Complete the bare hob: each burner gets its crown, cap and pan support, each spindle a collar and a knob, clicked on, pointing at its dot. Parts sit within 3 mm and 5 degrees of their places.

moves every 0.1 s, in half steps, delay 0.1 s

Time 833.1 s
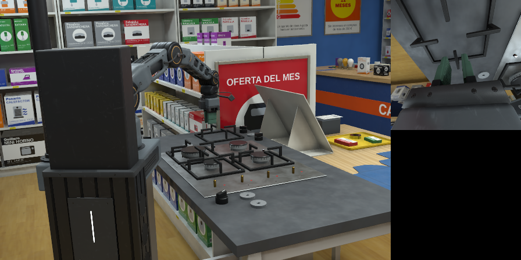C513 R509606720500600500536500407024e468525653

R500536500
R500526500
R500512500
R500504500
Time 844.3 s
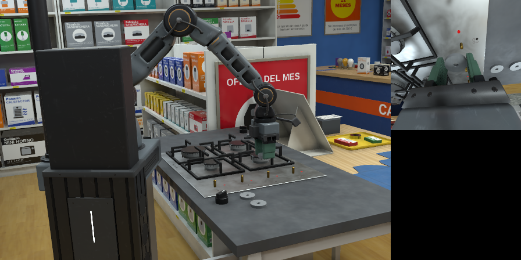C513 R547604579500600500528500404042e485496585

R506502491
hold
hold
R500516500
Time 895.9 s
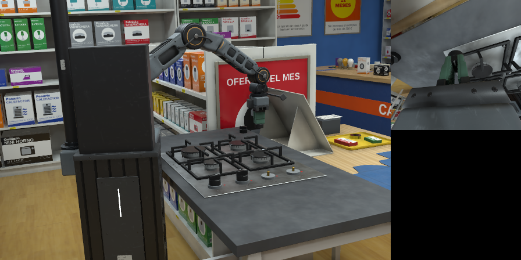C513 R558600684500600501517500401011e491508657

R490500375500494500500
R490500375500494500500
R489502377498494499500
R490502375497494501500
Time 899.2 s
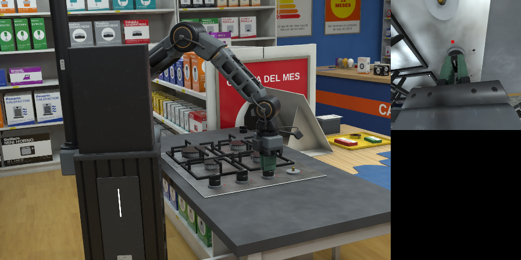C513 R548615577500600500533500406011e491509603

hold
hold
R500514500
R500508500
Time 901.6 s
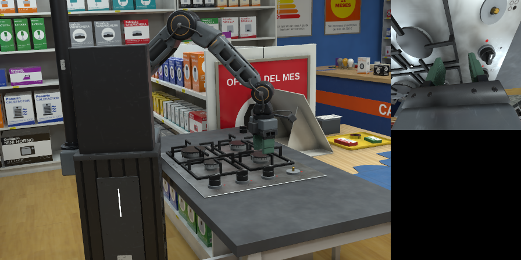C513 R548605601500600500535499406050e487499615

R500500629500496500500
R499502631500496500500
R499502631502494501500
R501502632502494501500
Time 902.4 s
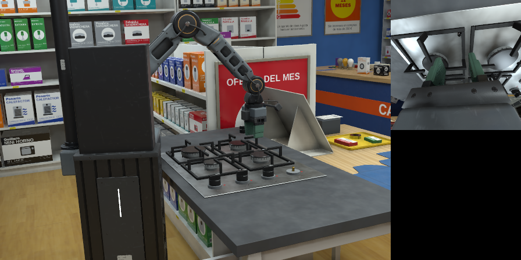C513 R547606656500600499541499409050e487498641

R500500629503494499500
R499500631
R500502629500496500500
R500502629502494501500
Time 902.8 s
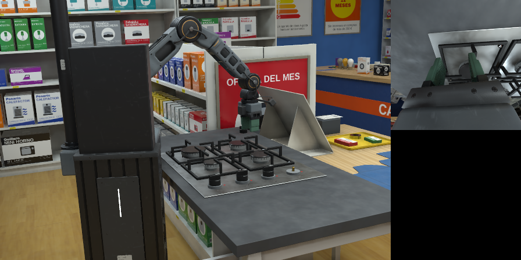C513 R547606683500600500544500410050e487502654

R499502631502494501500
R500500629500494500500
R500502629
R501502627503496499500
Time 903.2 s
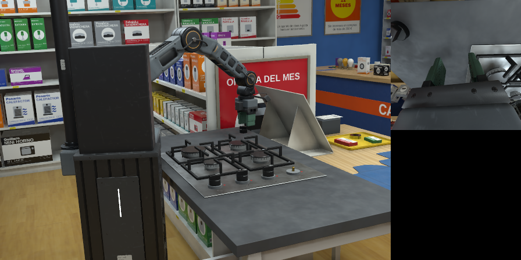C513 R547606711500600499548499412050e488512668

R500504625503496499500
R499508616
R498518585500498500500
R501524552
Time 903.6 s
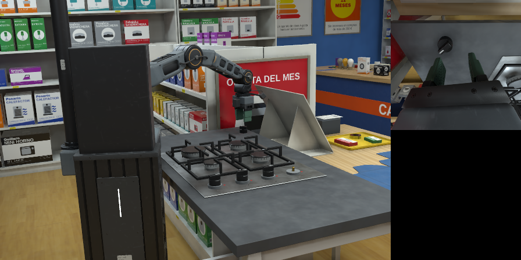C513 R547607736500600500550500413050e487528680

R502516522
R501506507
hold
hold
hold
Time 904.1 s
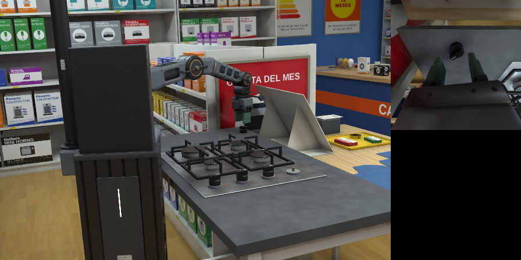C513 R547610740500600500550500414050e488539684

hold
R501500498
hold
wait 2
R502514501
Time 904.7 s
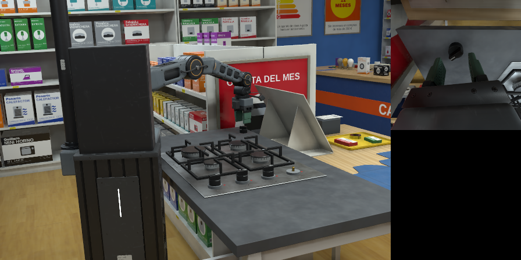C513 R547610740500600500550500414050e488539684

R504530500
R504544500
R502544501
R500536500
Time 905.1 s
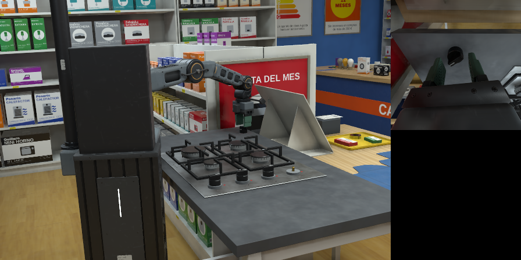C513 R548615740500600500550500414050e488543684

R500524500
R500514500
hold
hold
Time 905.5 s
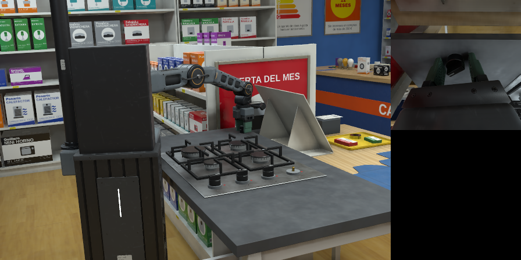C513 R548621740500600500550500414050e489548685

R500500500500500500473
hold
hold
hold
hold
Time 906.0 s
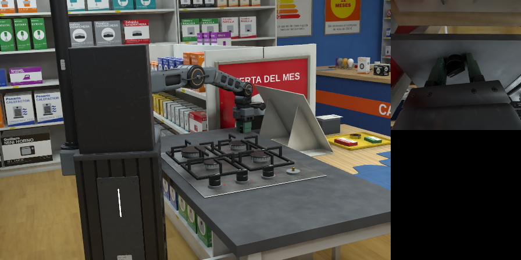C513 R548621740500600500550500414038e489548685

hold
hold
hold
R500480500
R501458496
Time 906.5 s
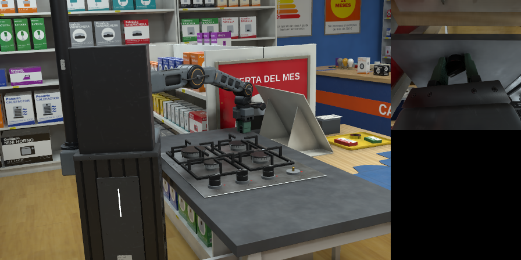C513 R548620740500600500550500414035e489547684

R503430475
R507418451500506500500
R513430419502518501500
R515460392499530502500
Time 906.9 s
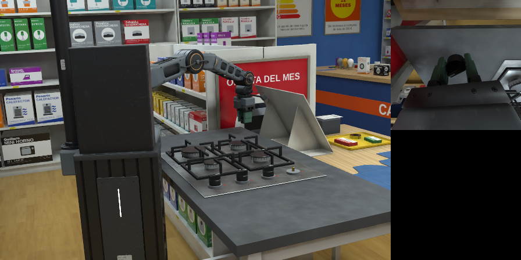C513 R549606731500600501545500411035e488527679

R517484376499538502500
R518496374500544500500
R518500374500550500500
R518500374497554501500
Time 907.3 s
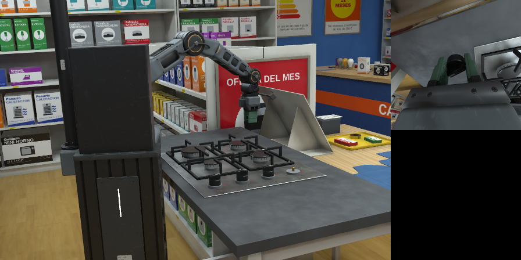C513 R552604707500600501520501402035e489515669

R518500374497558501500
R519502372498562499500
R518500374500564500500
R517500376500564500500
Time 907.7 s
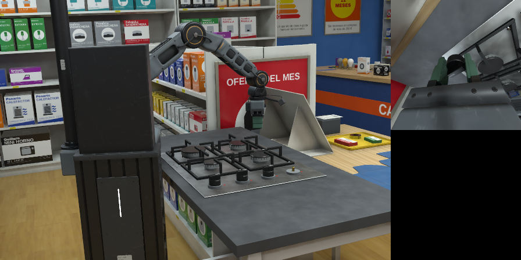C513 R556604681500600500477501403035e491507656

R517500376499564502500
R517502376497566501500
R517502376498566499500
R518502374498564499500
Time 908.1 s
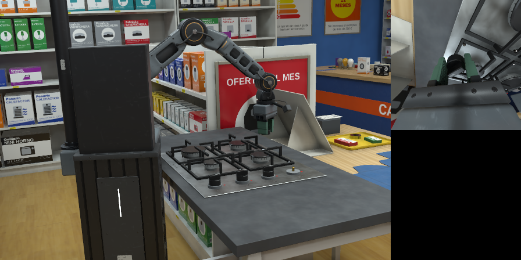C513 R560604654500600500434500425035e493505643

R518500374500564500500
R518500374500564500500
R516500375500560500500
R516502373498556499500
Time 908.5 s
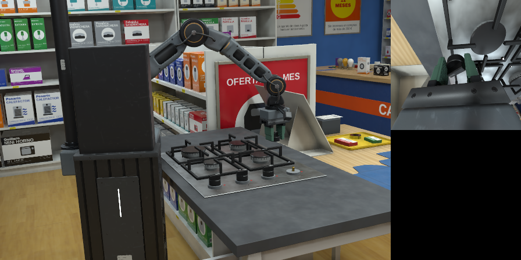C513 R564604628500600501407500463035e495505631

R519502372498552499500
R518502374499548502500
R517500377500542500500
R515500387498536499500
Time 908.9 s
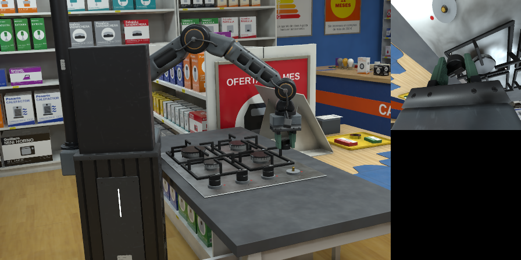C513 R568605601500600501400500499035e497510618

R512500412498526499500
R507500440500516500500
R503500471
hold
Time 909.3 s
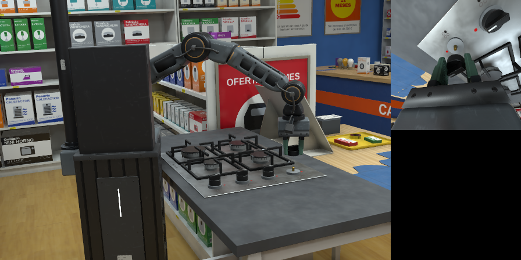C513 R570605584500600501401500516035e498517609

hold
hold
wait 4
R499500502
hold
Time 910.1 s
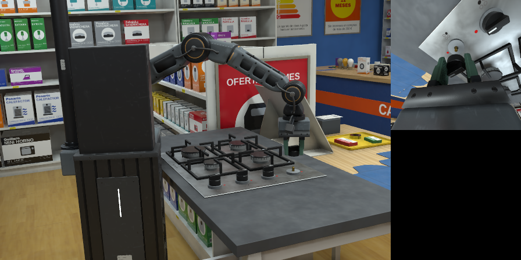C513 R570605584500600501401500516035e498517608

hold
hold
R500514500500502500500
R500528500498504499500
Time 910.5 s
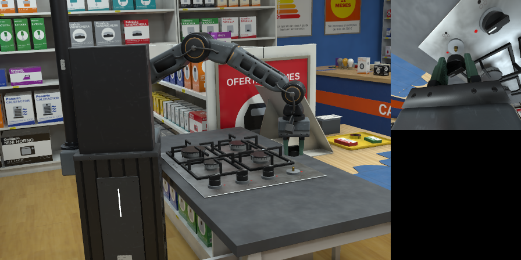C513 R570605584500600501401500516035e498517608

R500540500
R499542502
R499538502
R500528500
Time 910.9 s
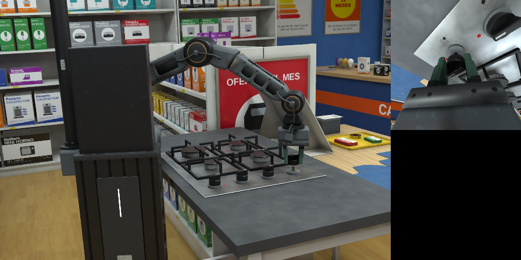C513 R570614584500600500402500518035e500522608

R500522500
R500520500
R502522501
R500518500
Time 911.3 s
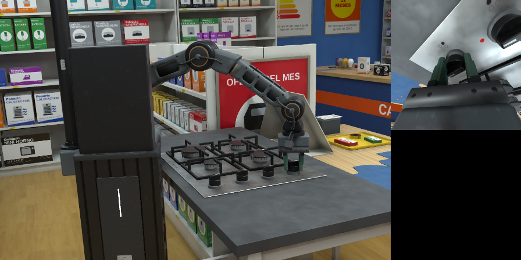C513 R570618584500600500402500518035e501524607

R500520500
R500524500
hold
hold
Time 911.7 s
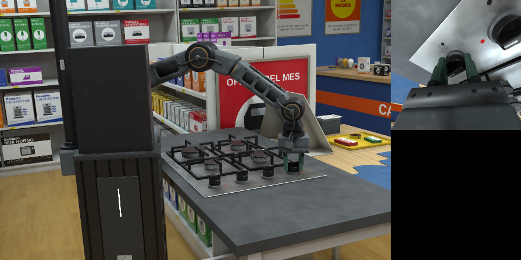C513 R570618584500600500402500518035e501525607

R501516503
R501508503
R501502503
R501498503
hold
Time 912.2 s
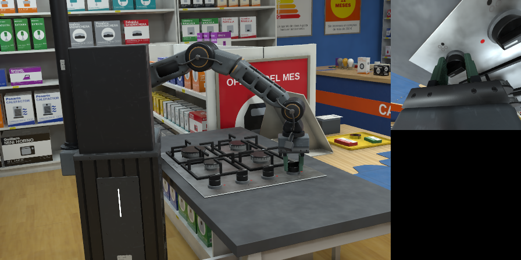C513 R570618584500600500402500518035e501524607

hold
R500500500500500500510
R500502500500500500509
hold
hold
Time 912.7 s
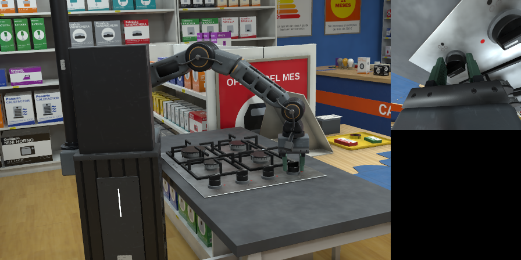C513 R570618584500600500402500518045e501524607

hold
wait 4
R500484500500500500526
R499464502
R490438504
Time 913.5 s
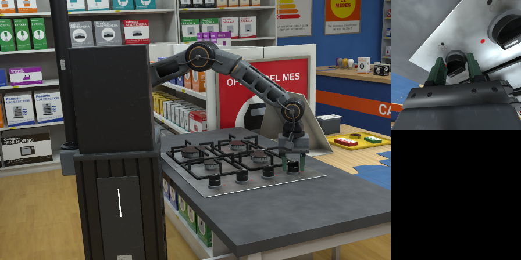C513 R570617584500600500402500518044e501524607

R477418508
R461408512
R443408518
R430414524
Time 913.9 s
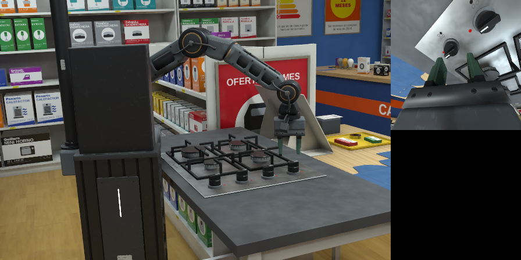C513 R565602586501600500402501518044e495511609

R422420527
R422428527
R430434524
R446450517
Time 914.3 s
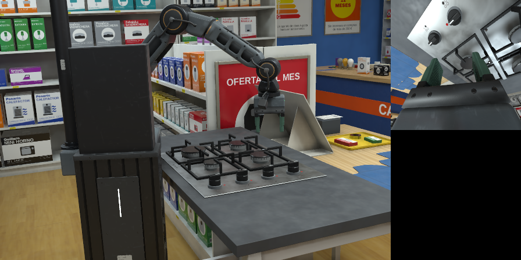C513 R550585591501600500402501518068e480492614

R462466513
R483484506
hold
hold
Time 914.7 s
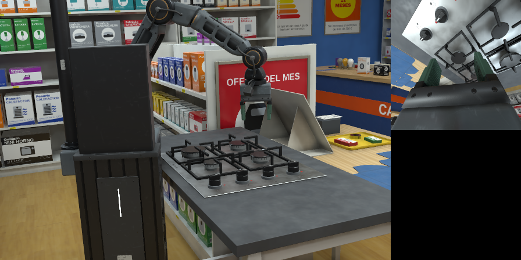C513 R541577594501600500402501518070e471486617

R500500500
hold
hold
hold
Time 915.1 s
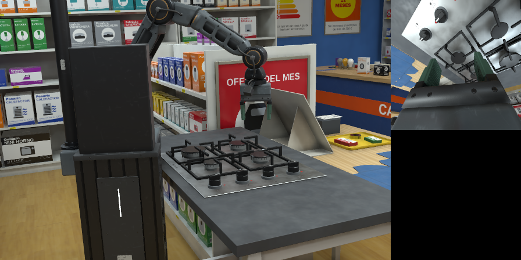C513 R541577594500600500402500518070e471486617

hold
hold
hold
hold
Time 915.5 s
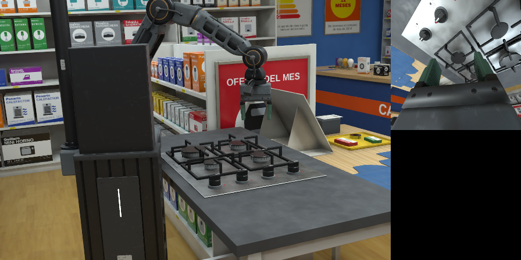C513 R541577594500600500402500518070e471486617

done
